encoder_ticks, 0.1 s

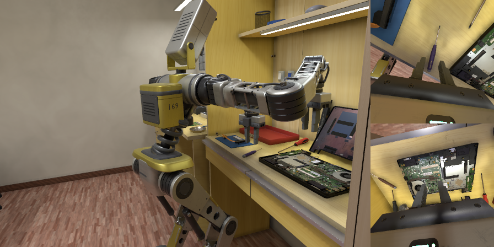R joints 101 107 -83 124 97 -106 34, 252 -446 181, 0 0 -100, 28 96 0, 28. L joints 76 -17 -87 84 76 -96 -79, 293 -169 65, 0 0 -100, 3 -100 0, 34. Torso joints 315. Base. Camera -572 -837 399, 58 78 -22, 80 -60 -5
3196,3262,1100,3461,3153,841,2439,28,2912,1857,1058,3001,2909,960,1154,34,315,0,0,2048

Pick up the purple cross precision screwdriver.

3196,3262,1101,3461,3153,841,2439,28,2911,1856,1057,3000,2908,961,1152,34,315,0,0,2048
